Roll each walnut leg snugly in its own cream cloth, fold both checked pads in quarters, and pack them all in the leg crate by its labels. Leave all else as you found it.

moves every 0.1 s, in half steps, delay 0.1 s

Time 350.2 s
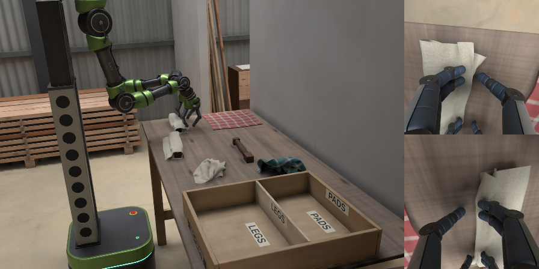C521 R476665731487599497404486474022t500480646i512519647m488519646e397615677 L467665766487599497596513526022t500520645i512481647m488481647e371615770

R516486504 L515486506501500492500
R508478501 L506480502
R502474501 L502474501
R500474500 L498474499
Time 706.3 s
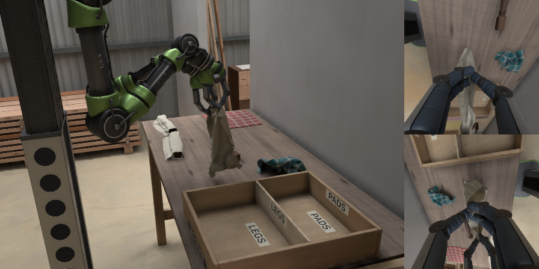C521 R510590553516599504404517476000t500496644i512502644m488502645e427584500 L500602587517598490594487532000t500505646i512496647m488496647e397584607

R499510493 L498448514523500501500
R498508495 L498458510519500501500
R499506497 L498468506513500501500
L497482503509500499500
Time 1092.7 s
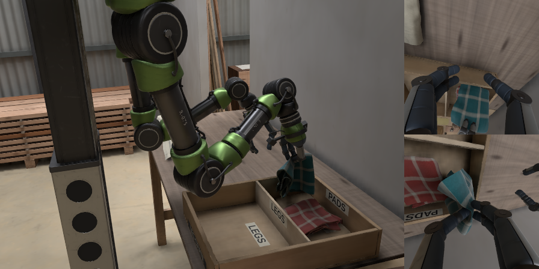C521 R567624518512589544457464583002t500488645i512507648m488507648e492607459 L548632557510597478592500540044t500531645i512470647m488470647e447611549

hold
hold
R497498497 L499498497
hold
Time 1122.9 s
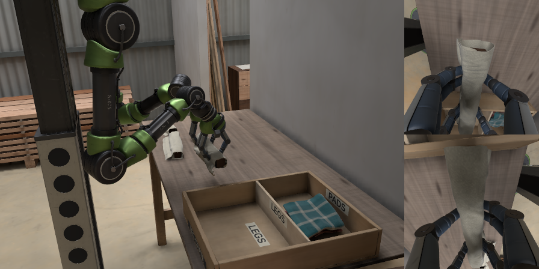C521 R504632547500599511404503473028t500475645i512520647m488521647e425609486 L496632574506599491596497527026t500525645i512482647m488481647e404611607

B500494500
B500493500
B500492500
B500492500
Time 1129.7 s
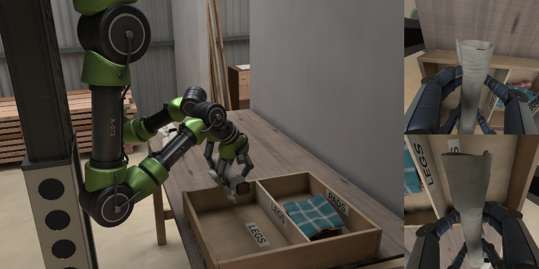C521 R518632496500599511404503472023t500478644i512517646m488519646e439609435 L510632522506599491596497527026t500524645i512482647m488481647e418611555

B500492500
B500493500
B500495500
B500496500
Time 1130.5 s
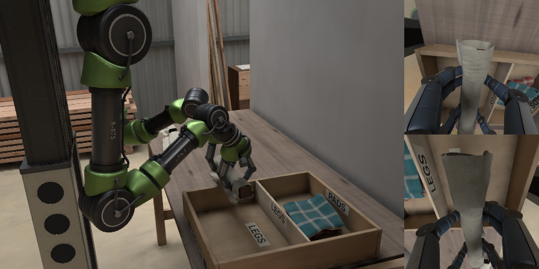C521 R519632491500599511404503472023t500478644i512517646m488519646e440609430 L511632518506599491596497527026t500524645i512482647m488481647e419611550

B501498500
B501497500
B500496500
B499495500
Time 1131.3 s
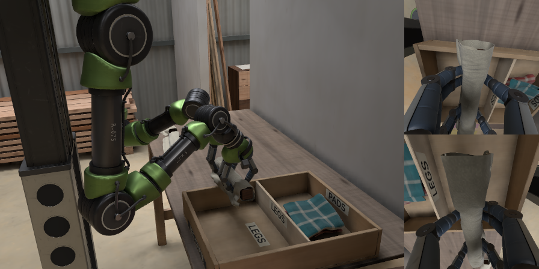C521 R520632488500599511404503472023t500478644i512517646m488519646e441609427 L512632514506599491596497527026t500524644i512482647m488481647e420611547

B500491501
B500490501
B500490500
B500490499
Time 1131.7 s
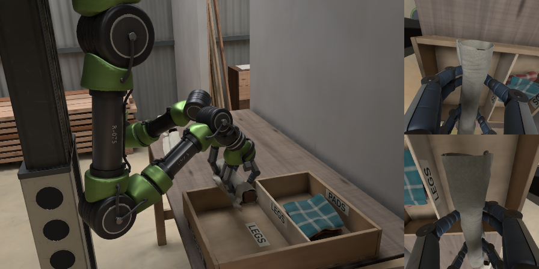C521 R521632484500599511404503472023t500478644i512517646m488519646e442609423 L513632511506599491596497527026t500524644i512482647m488481647e421611544

B500490500
B500490500
B500490500
B500489500
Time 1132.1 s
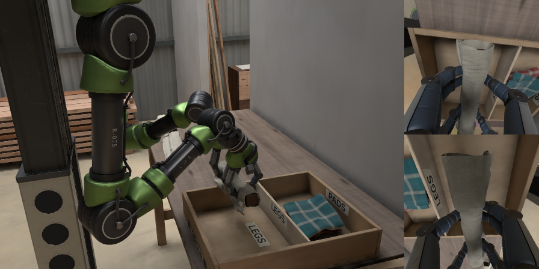C521 R522632480500599511404503472023t500478644i512517646m488519646e443609419 L515632506506599491596497527026t500524644i512482647m488481647e422611539

B500489500
B500490500
B500491500
B500492500
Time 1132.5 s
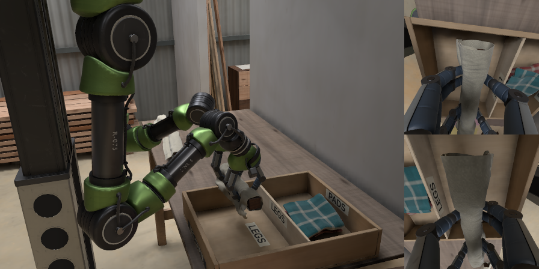C521 R524632475500599511404503472023t500478644i512517646m488519646e445609414 L516632502506599491596497527026t500524644i512482647m488481647e423611535

B500492500
B500493500
B500494500
B500495500
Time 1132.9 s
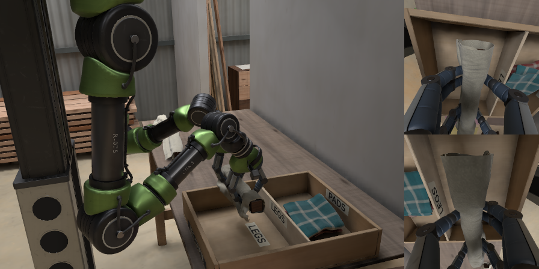C521 R524632472500599511404503472023t500478644i512517646m488519646e445609411 L517632499506599491596497527026t500524644i512482647m488481647e424611531

B500495500
B500496500
hold
hold
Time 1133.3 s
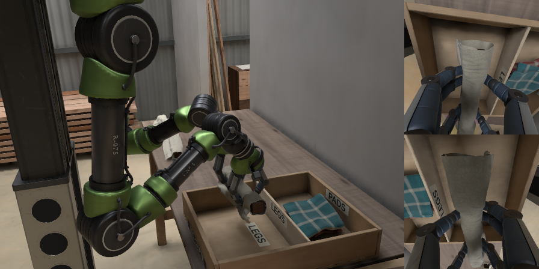C521 R525632470500599511404503472023t500478644i512517646m488519646e446609409 L517632497506599491596497527026t500524645i512482647m488481647e425611529

hold
hold
R496504499t500512497i500490497 L498504499t500486496i500513495m500512496
R497512497501500498500t500511497i500491497m500490497 L497510497501500498500t500487496
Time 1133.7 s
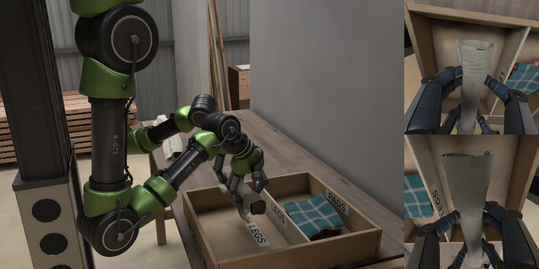C521 R525632470500599511404503472023t500478644i512517646m488519646e446609409 L517632497506599491596497527026t500524645i512482647m488481647e425611529

R496522494501500496500t500510497 L496522494501500496500t500488497i500512496m500511497
R494530493502500494500 L494530493502500494500i500511496
R491538494500502494500i500492497m500491497 L491538494502500494500t500489497
R490542494501502492500 L491540494501502492500
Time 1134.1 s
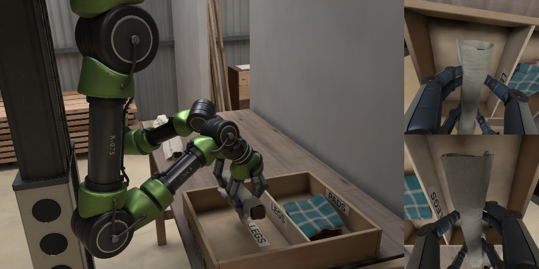C521 R525636470502599512404505472022t500479644i512517646m488519646e444609407 L517636496508599492596495527026t500524645i512482647m488482647e423611530

R490544494501502492500t500509498 L491542494501502492500m500510496
R490546492503500493500i500493498 L492544493501502492500
R490546492503500493500m500492498 L490542492501500492500
R490546492502500494500 L490544492m500510497
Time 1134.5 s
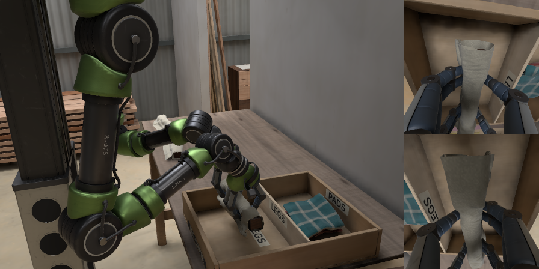C521 R523643469506599513404509473022t500478645i512516646m488519646e439607403 L516643495512599493596490526026t500524645i512482647m488482647e419610533

R488546493500500494500 L488542493500500494500
R488544493500500494500i500492497 L488542493502500494500
R488542493502500494500 L488540493502500494500
R488540493502500494500 L488538493502500494500
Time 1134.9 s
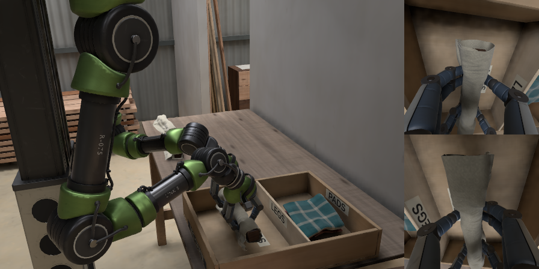C521 R522651467509599513404513473022t500479645i512516646m488519646e435606399 L514650494515599494596487526026t500524645i512482647m488482647e415609535

R489532496m500491498 L489530496
R491524496501500496500 L491522496
L494512498499500497500
hold
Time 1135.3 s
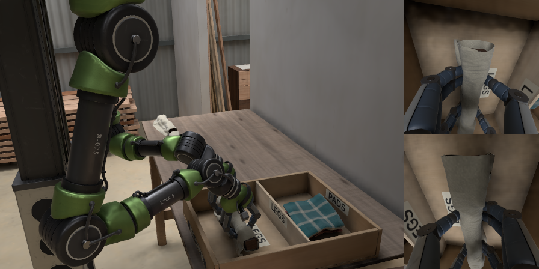C521 R520657466512598514405515474021t500479645i512516646m488518646e433604396 L513655493517598495595485525026t500524645i512482647m488482647e414609537

Rt500510497
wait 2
R496500499 L498500499
R494504500499500502500 L496502499499500502500
R492506499499500504500 L492506499
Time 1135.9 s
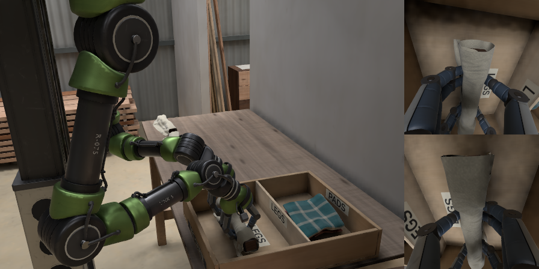C521 R520657466512598515405515474021t500479645i512516646m488518647e433604396 L513656493518598494595484526026t500524645i512482647m488482647e413609538

R490508498 L490508498499500504500
R490508498499500504500 L490508498499500504500
R489510496498500506500 L491508496500500506500
R489510496 L491508496
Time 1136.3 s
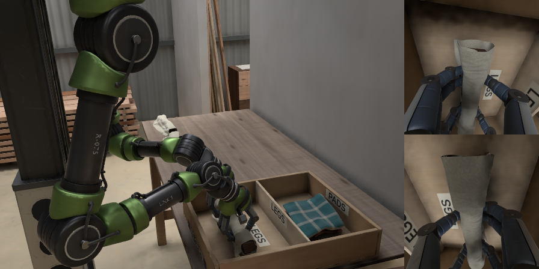C521 R519659466510599514404513474021t500479645i512516646m488518647e433604395 L511657493515599494596487526026t500524645i512482647m488482647e413609538

R491510496498500506500 L491508496498500506500
R488510497 L488508497498498506500
R488508497498500506500 L488508497498498506500
R488508497498500506500 L488508497498500506500
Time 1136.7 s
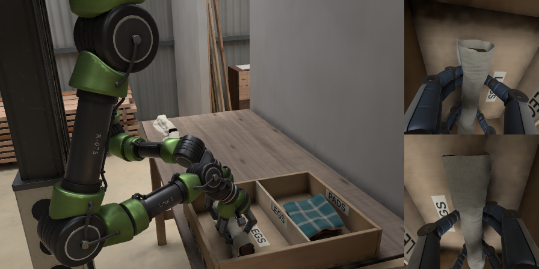C521 R517660465507599513404510473021t500479645i512516646m488518647e433604395 L510659492512599493596490526026t500524645i512482647m488482647e413609538

R489508496498500506500 L488508497498500506500i500510497
R488508497498500506500 L488508497498500506500
R488506497500500506500 L488506497500500506500
R486506497500500506500i500493498 L486506497500500506500
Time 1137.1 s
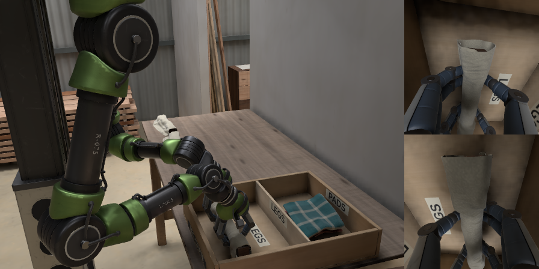C521 R515662465504599512404507473017t500482644i512514645m488516646e433604395 L508660492509599492596493526026t500524645i512482647m488481647e413609538

R486506497499500508500t500506498i500495499m500493498 L487506495499500508500
R486506497497500507500t500505499i500496500 L486506497497500507500
R488506497497500507500t500505499m500494498 L488506497497500507500
R488504497497500507500t500505499i500497499m500494498 L488506497497500507500
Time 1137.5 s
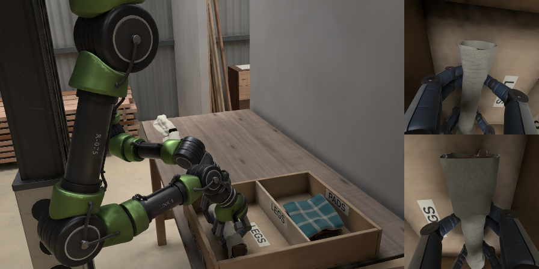C521 R513663464499599511404502473007t500486643i512509644m488513645e433604396 L506662491505599491597498526025t500524645i512482647m488482647e413609538

R486504497498500510500t500505499i500496499m500494498 L488504497499500508500
R486504497498500510500m500494498 L486504497498500510500
R486504497498500510500t500504499 L486504497498498510500
R486504497498500510500t500505499i500497500m500494499 L486504497498498510500
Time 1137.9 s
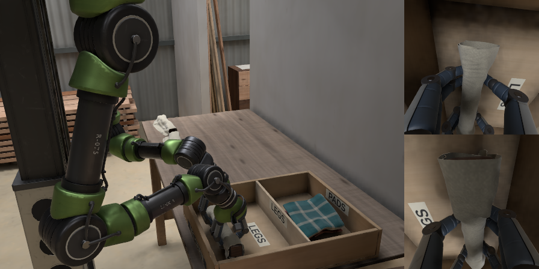C521 R511664464494599509404497473003t500489643i512506644m488510645e433604396 L504662490500599490597503526025t500524645i512482647m488482647e414609537

R486502497496500509500 L486504497498500510500
R486502497496500509500i500497499 L486502497498500510500
Rt500505498i500496499m500494498 L490502498
R492500499500500506500m500494498 L492500499498500506500
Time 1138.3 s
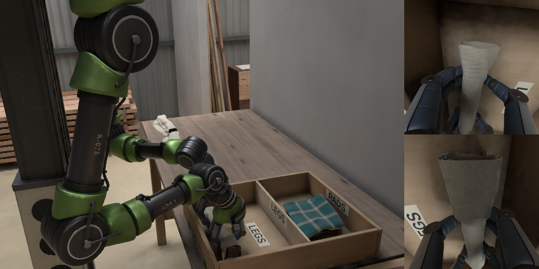C521 R509665463489599508404491473001t500490643i512506645m488509645e434604397 L501663490494599489596509526025t500524645i512482647m488482647e414609537

Rm500494498
Rt500505498
Rm500494498 L498500499
hold
hold
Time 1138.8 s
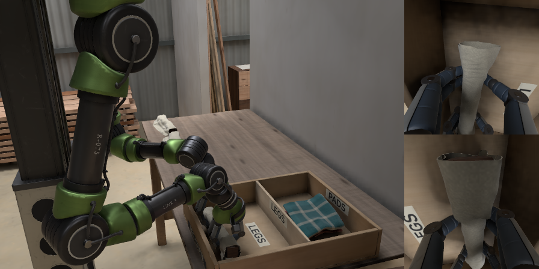C521 R508665463486599508404489473000t500490643i512505645m488508645e434605397 L501663490492599488596511526025t500524645i512482647m488482647e414609537

Ri500496499
hold
hold
Rt500506498i500496498 L500502500
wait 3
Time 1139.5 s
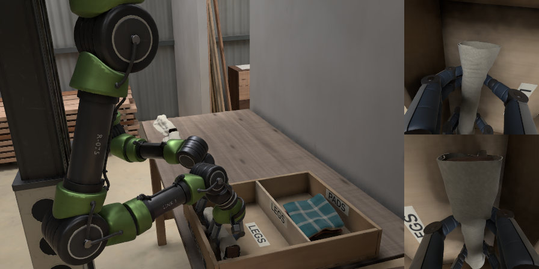C521 R508665463486599508404489473000t500490643i512505645m488508645e434605397 L501663490492599488596511526025t500524644i512482647m488482647e414609536

Rt500504498i500497499m500495498
Rt500497501i500506501m500503500
Rt500486502i500517502m500514501
Rt500482502i500522502m500519501
R498500499t500483501m500516501
Rt500487501i500510500m500510500 L498498499
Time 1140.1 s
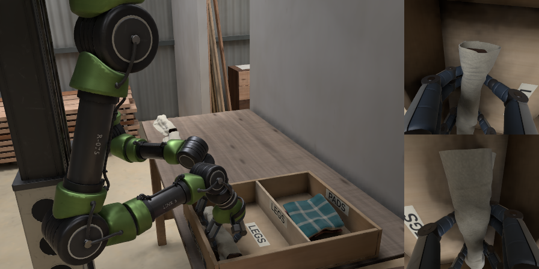C521 R508665463486599508404489473028t500477645i512522647m488522647e434605397 L501664490492599488596511526024t500524644i512483647m488482647e414609536

Rt500490501m500504500
Rt500492501m500501500
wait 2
Rt500502500i500497499m500497499
R500504500t500508499i500493499m500494499
